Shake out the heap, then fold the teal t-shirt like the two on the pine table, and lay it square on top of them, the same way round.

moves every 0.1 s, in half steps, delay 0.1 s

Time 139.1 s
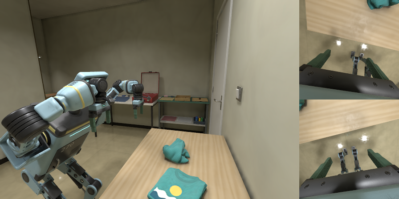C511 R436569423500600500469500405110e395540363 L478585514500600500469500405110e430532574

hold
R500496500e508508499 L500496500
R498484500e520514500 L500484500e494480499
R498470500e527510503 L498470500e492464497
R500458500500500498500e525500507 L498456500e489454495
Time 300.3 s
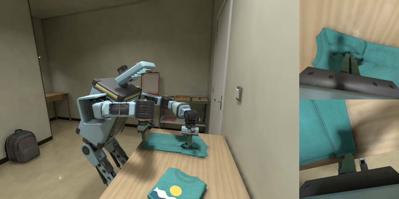C511 R487627492500600500469500405000e493546419 L567628474498600495405500531003e536567547

L505494509496500501500
L506492513496500501500
L507492519495500504500
L508492521493500504500
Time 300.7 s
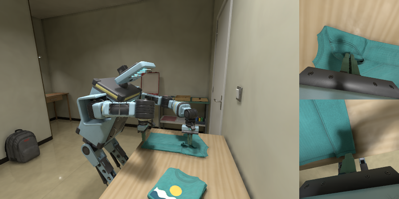C511 R487627492500600500469500405000e493546419 L568626476498600492405500531003e537567550

L509494525490500503500
L507498527490500503500
L507502527491500505500
L507506525489500505500
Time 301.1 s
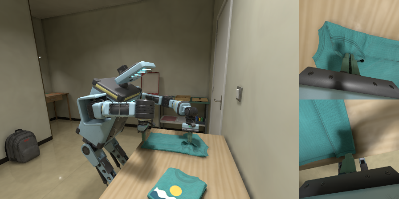C511 R487627492500600500469500405000e493546419 L570625482495599485405500531003e539568559

L509510525488500503500
L509516525488500503500
L506516523488500503500
L505516519488500503500
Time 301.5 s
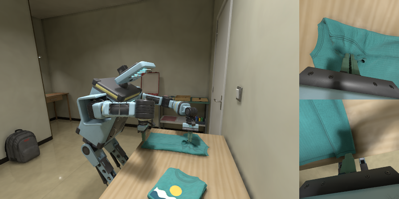C511 R487627492500600500469500405000e493546419 L572628487492597477405500531003e540571567

L505518517490500503500
L504518515490500503500
L501516512492500502500e499506519
L502512508494500502500
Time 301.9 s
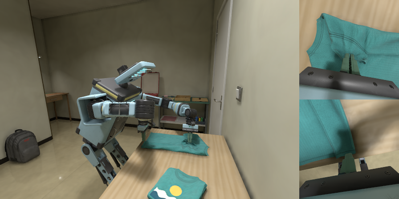C511 R487627492500600500469500405000e493546419 L573632491490595470405500531003e539575574

L502508506496500501500
L501508504
hold
hold
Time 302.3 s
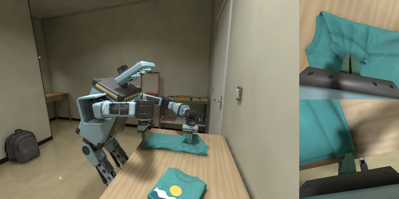C511 R487627492500600500469500405000e493546419 L573633492489594467405500532003e539576576

hold
L498500499498500501500
L496500493495500504500
L494500487491498505500
L491498482487498504500
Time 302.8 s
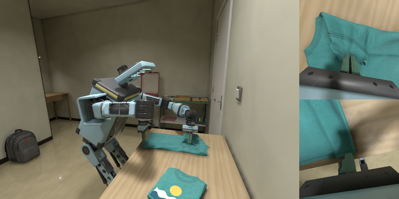C511 R487627492500600500469500405000e493546419 L572633491488593465405500531003e539576576

L488500480485500504500
L488502478485500506500
L490506478487500504500
L490510480487500504500
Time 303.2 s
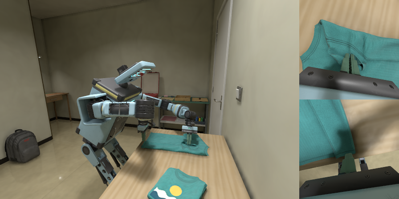C511 R487627492500600500469500405000e493546419 L570633486485588455405500531003e538580577

L492508486488500503500
L495506491
L499504496498500501500
L499502498
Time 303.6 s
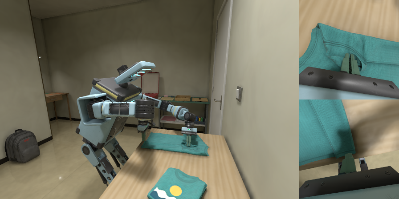C511 R487627492500600500469500405000e493546419 L569635484484585450405500531003e537583577

hold
hold
hold
L501498502500500500521
L502494506
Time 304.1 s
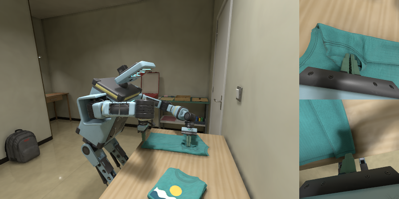C511 R487627492500600500469500405000e493546419 L569635484484585450405500531004e536583577

hold
L501494502
L502484506
L506470513
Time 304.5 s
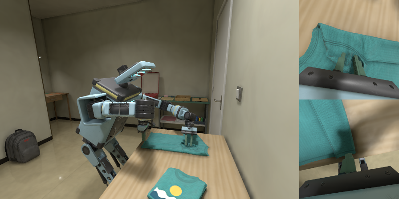C511 R487627492500600500469500405000e493546419 L569634484483585450405500531024e537582578

L507464519504500499500
L508464521510500497500
L505466519515500496500
L505470519523500494500
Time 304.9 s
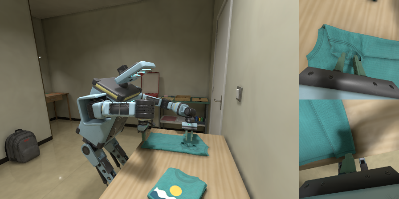C511 R487627492500600500469500405000e493546419 L570626489485587454405500531024e538578580

L507474519525500493500e512456484
L504476515525500493500
L504484513523500494500
L503488510521502492500
